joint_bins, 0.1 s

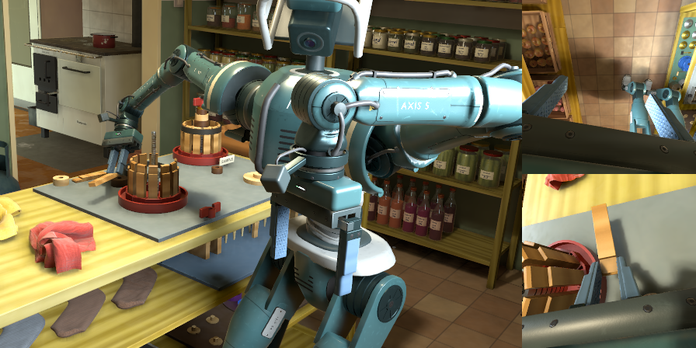R joints 46 105 -113 52 5 80 -114, 142 -684 881, 48 46 -75, 44 -86 -25, 23. L joints -20 117 26 96 115 -91 17, 410 430 1100, 0 0 -100, 0 -100 0, 110. Torso joints 389. Base. Camera 928 970 1446, -60 -75 -29, -79 61 6

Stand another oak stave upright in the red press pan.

121 139 129 137 136 127 160 0 128 128 128 128 128 128 128 255 128 128 128 128
